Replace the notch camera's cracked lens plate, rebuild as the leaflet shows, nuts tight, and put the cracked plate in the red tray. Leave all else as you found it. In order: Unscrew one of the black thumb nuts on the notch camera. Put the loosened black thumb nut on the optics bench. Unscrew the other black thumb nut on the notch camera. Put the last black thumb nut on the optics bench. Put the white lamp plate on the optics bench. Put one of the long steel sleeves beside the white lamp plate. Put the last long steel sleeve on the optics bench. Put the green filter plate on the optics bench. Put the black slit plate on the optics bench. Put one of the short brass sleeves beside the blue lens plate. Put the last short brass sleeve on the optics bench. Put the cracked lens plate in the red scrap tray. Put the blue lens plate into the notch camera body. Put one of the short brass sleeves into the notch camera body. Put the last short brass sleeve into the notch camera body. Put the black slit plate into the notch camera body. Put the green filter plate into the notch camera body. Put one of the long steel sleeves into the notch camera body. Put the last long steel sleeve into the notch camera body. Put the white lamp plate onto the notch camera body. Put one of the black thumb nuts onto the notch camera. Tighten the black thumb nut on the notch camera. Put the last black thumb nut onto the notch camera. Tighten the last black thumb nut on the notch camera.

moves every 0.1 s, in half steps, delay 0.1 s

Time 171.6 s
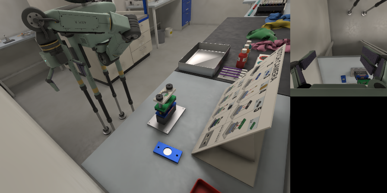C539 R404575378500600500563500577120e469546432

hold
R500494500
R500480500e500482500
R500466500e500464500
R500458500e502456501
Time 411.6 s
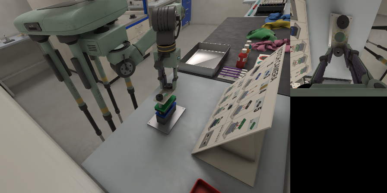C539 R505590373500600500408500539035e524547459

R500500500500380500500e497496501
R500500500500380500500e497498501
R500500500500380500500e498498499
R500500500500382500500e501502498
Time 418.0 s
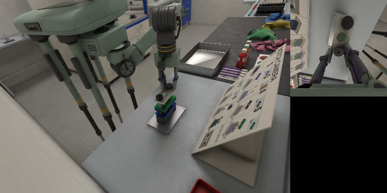C539 R506590373500600500404500527034e524547459

R500500500500378500500e497496503
R500500500500378500500e497494503
R500500500500378500500e503502499
R500500500501380498500e503506497
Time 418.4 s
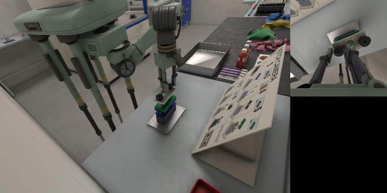C539 R506590373500600500419500442034e523546460

R500500500500378500500e501502498
R500500500500376500500e497498501
R500500500500376500500e500498500
R500500500500378500500e500500500
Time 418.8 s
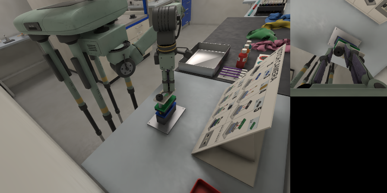C539 R506590373500600500494500400034e523546460

R500500500500388500488e488484504
R500500500500430500500
R500500500500472500500
hold
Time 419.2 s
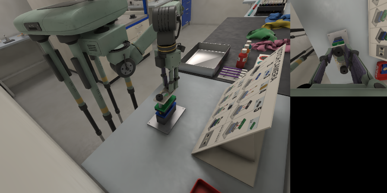C539 R506590373500600500565500424034e521544461

hold
hold
hold
hold
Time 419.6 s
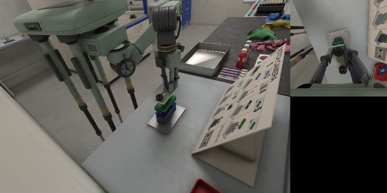C539 R506590373500600500565500424028e521544461

hold
R500500500500500500494
R500500500500508500500
R500500500500550500500
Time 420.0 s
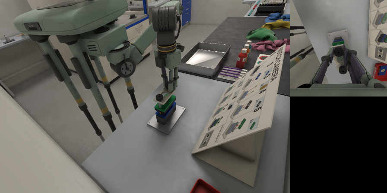C539 R506590373500600500565500424027e521544461

R500500500500596500500e545562475
R500500500500618500500
R500500500500620500500e534552475
R500500500500622500500e513520490
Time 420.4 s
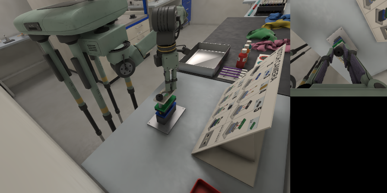C539 R506590373500600500513500401027e528554457

R500500500500622500500e501502498
R500500500500622500500e500502500
R500500500500622500500e501502498
R500500500500624500500e501502498
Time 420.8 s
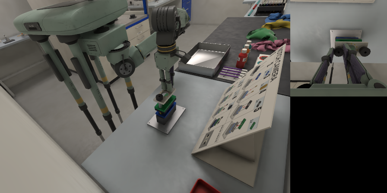C539 R506591373500600500432500427027e530557455

R500500500500622500500e501502498
R500500500500622500500e500500500
R500500500500620500500e500500500
R500500500500620500500e498496499
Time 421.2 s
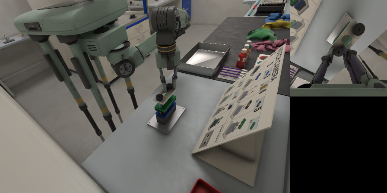C539 R506591373500600500400500509027e530557455

R500500500500622500500e498496499
R500500500500622500500e500500500
R500500500500620500500e501502498
R500500500500620500500e502502496
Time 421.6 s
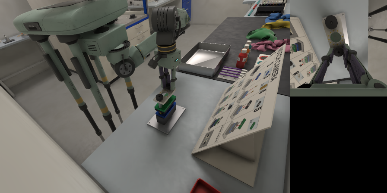C539 R506591373500600500445500584027e530557455

R500500500500624500500e501502498
R500500500500622500500e500500500
R500500500500622500500e497496501
R500500500500622500500e496492505
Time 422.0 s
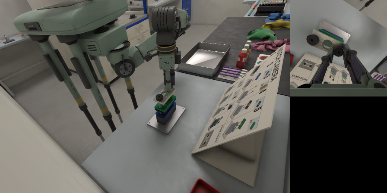C539 R506591373500600500541500591027e530557455

R500500500500622500500e496492505
R500500500500622500500e507514492
R500500500500612500500e510518491
R500500500500572500500
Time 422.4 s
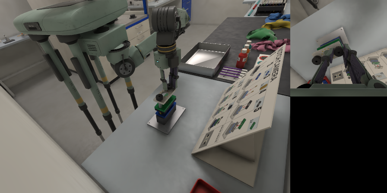C539 R506591373500600500593500536026e531558455

R500500500500528500500e500500500
hold
hold
R500500500500500500510
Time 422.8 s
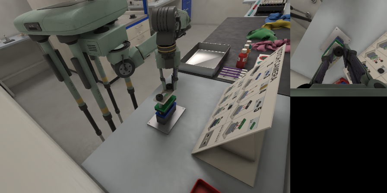C539 R506591373500600500600500504026e531559454

R500500500500500500507
hold
hold
R500500500500492500500
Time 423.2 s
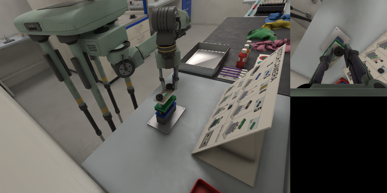C539 R506591373500600500600500504034e531559454

R500500500500454500500
R500500500500412500500e467446528
R500500500500392500500
R500500500500388500500e470456520
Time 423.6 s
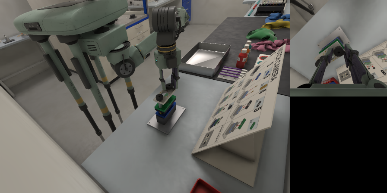C539 R506591373500600500593500537034e528553457

R500500500498388499500e485482509
R502500501500388500500e499500502
R500500500500390500500e500498500
R500500500500386500500e500500500
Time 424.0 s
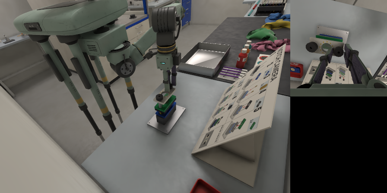C539 R506591373500600500536500593034e524547460

R500500500500388500500e500500500
R500500500500386500500e502502501
R500500500500388500500e503504497
R500500500500386500500e503504499
